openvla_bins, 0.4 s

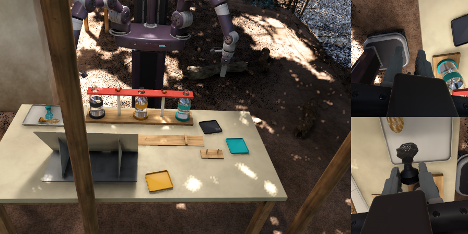R -583 -122 1530, -19 86 47, -11 -49 86, 31. L 284 -259 1691, -10 78 62, -27 58 -77, 24. Base. Camera 1071, 10 -78 -62

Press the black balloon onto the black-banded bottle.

140 115 116 115 40 105 57 128 128 128 128 128 128 64 128 128 128
